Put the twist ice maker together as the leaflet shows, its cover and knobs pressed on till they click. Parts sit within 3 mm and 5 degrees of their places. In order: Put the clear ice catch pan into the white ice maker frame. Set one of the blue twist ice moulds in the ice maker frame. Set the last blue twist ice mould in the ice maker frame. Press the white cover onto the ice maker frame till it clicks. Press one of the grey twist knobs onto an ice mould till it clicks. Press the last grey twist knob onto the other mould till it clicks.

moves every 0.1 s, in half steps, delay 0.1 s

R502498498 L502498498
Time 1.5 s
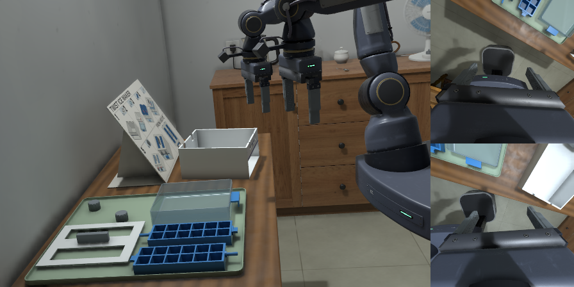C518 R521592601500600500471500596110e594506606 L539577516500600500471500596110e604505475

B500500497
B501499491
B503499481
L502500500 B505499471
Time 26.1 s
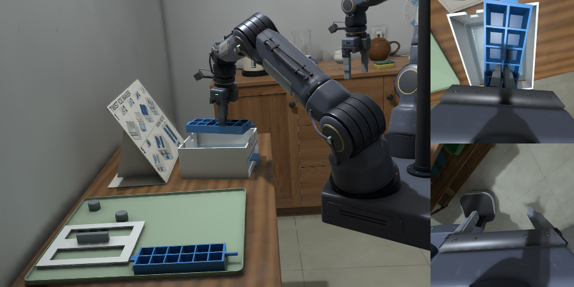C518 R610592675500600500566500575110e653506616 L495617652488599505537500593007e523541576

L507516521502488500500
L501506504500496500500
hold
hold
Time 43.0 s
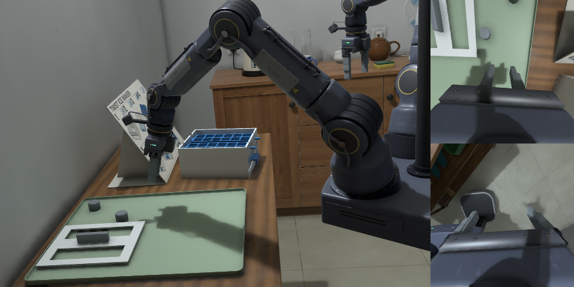C518 R610592675500600500566500575110e653506616 L441628571474597503512500599034e507527530

L439508413501496504500
L439508413499496504500
L441510415499496504500
L439512415501496504500
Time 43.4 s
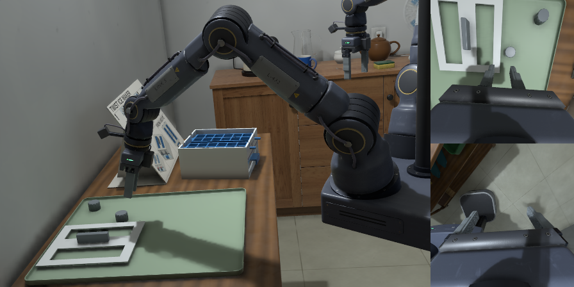C518 R610592675500600500566500575110e653506616 L429630555472596503510500599034e504529524

L437514417501496504500e472534459
L436516419e470540461
L443518426500498502500e471544469
L456522446e477538480
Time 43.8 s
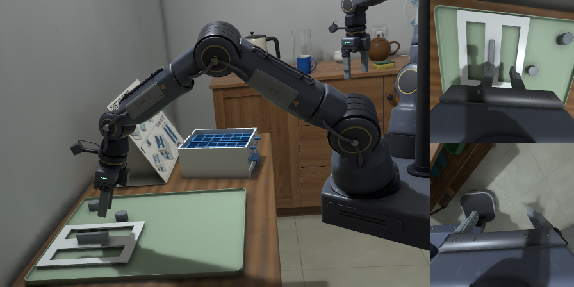C518 R610592675500600500566500575110e653506616 L415634537470595503508500600034e498536515

L474520472e483530491
L490512488500500502500e490516496
L498504498
hold
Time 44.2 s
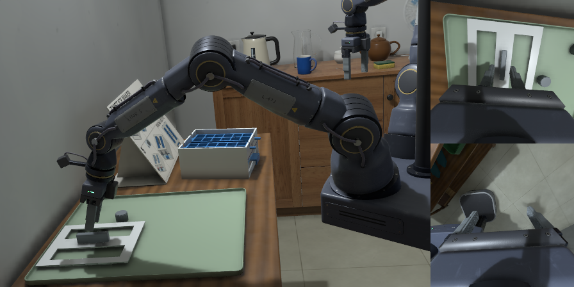C518 R609592675500600500566500575110e653506616 L410638531469595503507499600034e494543512

hold
hold
hold
L504496503
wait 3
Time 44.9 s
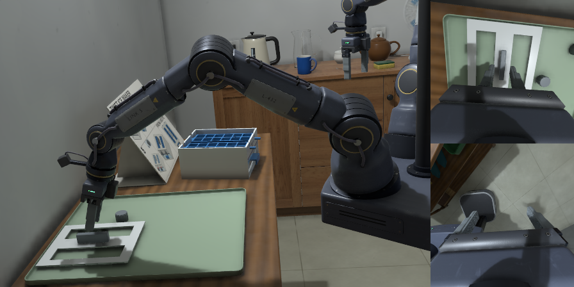C518 R610592675500600500566500575110e653506616 L410638532469595503507500600034e494543512

L500510500
L498522502
L496534501
L496538501
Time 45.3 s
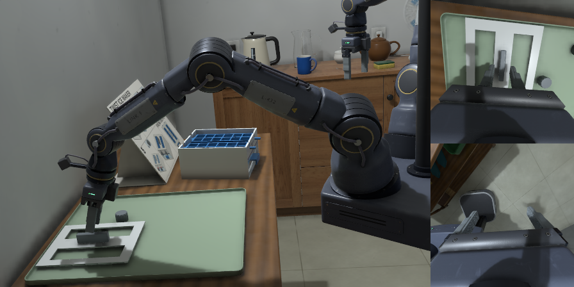C518 R610592675500600500566500575110e653506616 L410640532469595503507500600034e493544513

L498536500
L498526500
hold
hold
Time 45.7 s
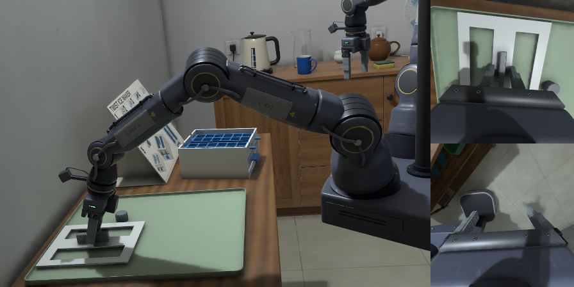C518 R609592675500600500566500575110e653506616 L409648532469595503507500600034e491549514

L502498498
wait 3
L502498500500500500466
hold
hold
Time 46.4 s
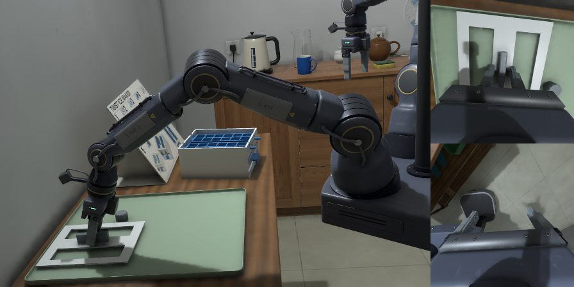C518 R610592675500600500566500575110e653506616 L409648532469595503507500600034e491550514

hold
hold
hold
hold
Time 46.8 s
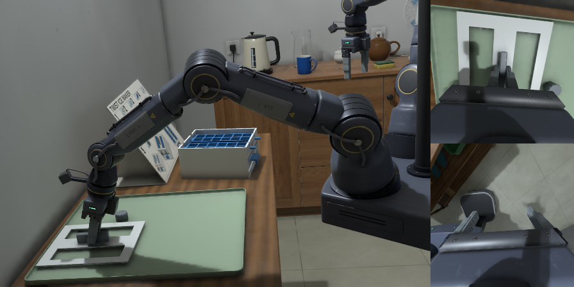C518 R609592675500600500566500575110e653506616 L409648532469595503507500600013e491550514

hold
L500488500
L502470500
L511448508
L531430521500502500500
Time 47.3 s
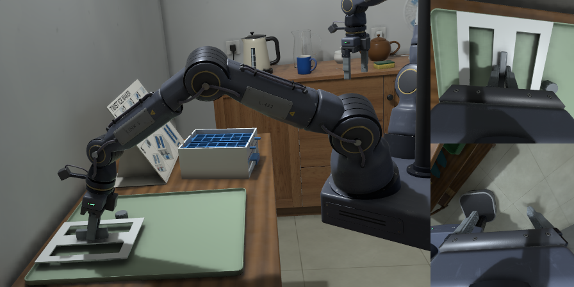C518 R609592675500600500566500575110e653506616 L409644533469595503507500600013e491548514

L549428536500504500500
L563438549
L573448561500504500500
L576458567
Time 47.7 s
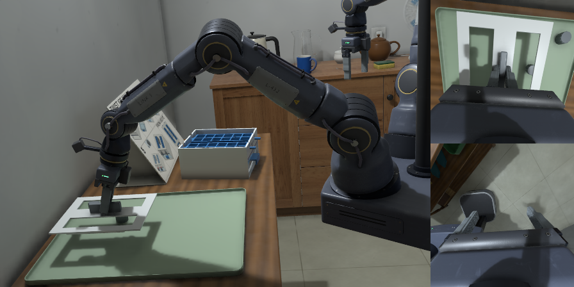C518 R610592675500600500566500575110e653506616 L420631541469595503509500600013e499535515

L574464571500504500500
L571470572
L571474576500504500500
L567476576e526476525
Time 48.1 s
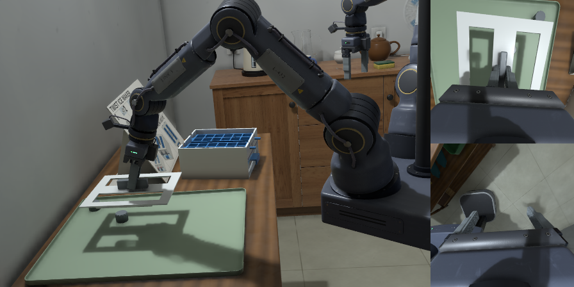C518 R610592675500600500566500575110e653506616 L435624557469595504512500599013e509524521

L566478580500504498500
L564480581500504498500
L563484587500504500500
L557486586500504500500
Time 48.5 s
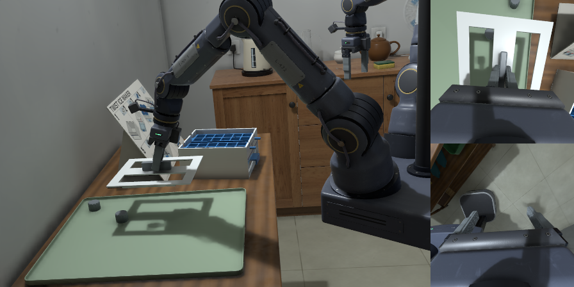C518 R610592675500600500566500575110e653506616 L449619575469595505514500599013e514519527

L555486586500504500500
L554486590500504500500
L554488592500504500500
L550490591502504500500
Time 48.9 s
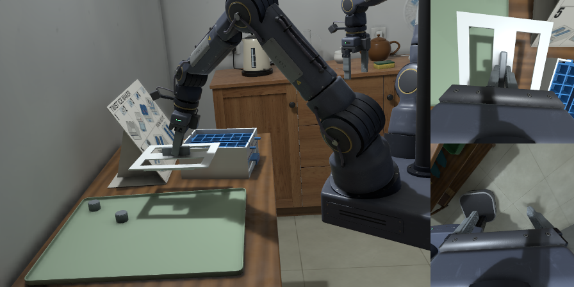C518 R610592675500600500566500575110e653506616 L461617594469595505517500599013e518518537

L548492593502504500500
L548494593500504500500
L548494593500504500500
L548494593502504500500e509526558
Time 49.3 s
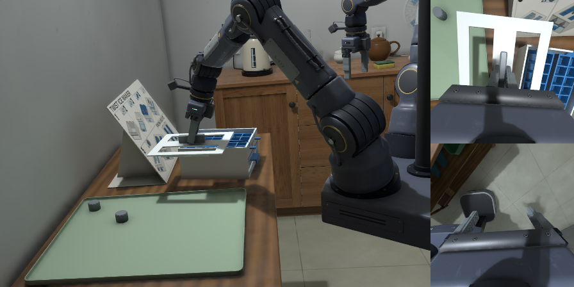C518 R610592675500600500566500575110e653506616 L473616617470595506520501598013e522522552

L548496593502504500500
L546500593
L546502591500504500500
L548504589
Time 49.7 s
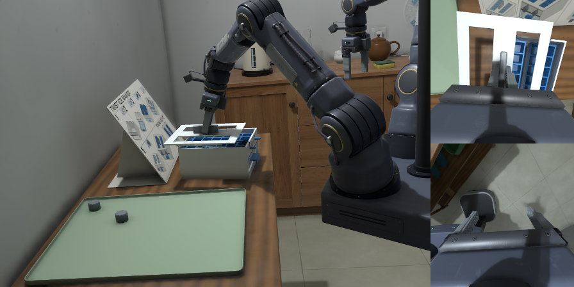C518 R610592675500600500566500575110e653506616 L482616635470595507522500598013e524527562

L541508570502502500500
L529516545
L513514518
hold
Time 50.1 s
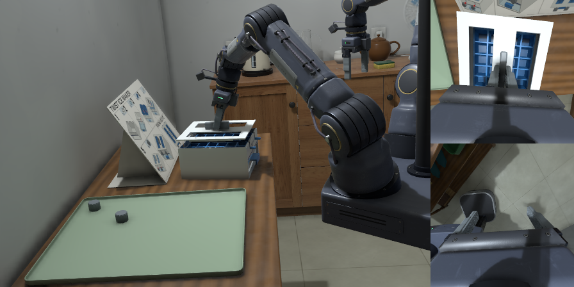C518 R610592675500600500566500575110e653506616 L490619649470595507524500597013e528534574

L500498498
L500498498
hold
L500502498
L501510496
L499516496
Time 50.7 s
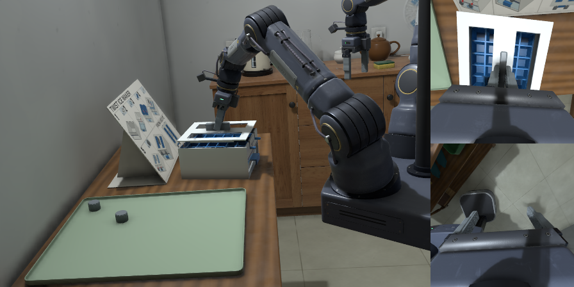C518 R610592675500600500566500575110e653506616 L490620649470595508524500597013e528535575

L499516496
L501516496
L501514496
L501514496
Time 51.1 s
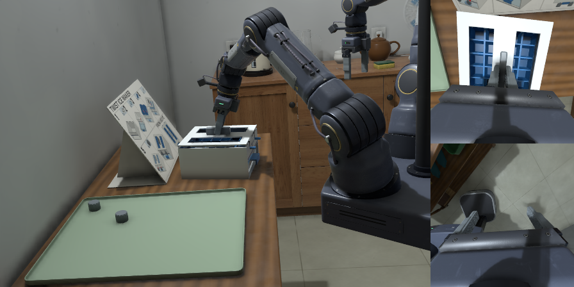C518 R610592675500600500566500575110e653506616 L490624649470595508524500597013e528536576

L500516498
L500522498500500500500
L500528498
L499532496
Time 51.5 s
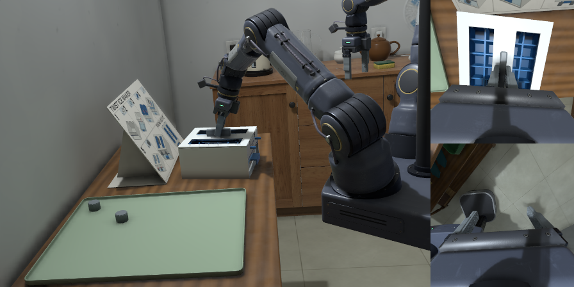C518 R610592675500600500566500575110e653506616 L490624649470595507524500597013e528537576

hold
L499524496
L501514496
L501504496
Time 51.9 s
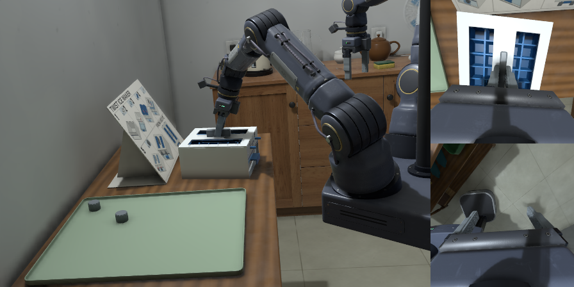C518 R610592675500600500566500575110e653506616 L490624649469595508523500597013e528537576

L501492496
L501488496
hold
L501488496
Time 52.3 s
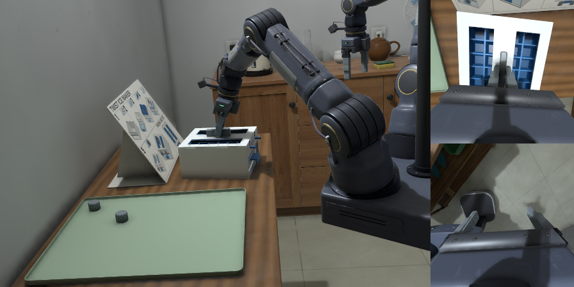C518 R610592675500600500566500575110e653506616 L490624649470595507524500597013e528536576

hold
hold
hold
L500494498
L500498498
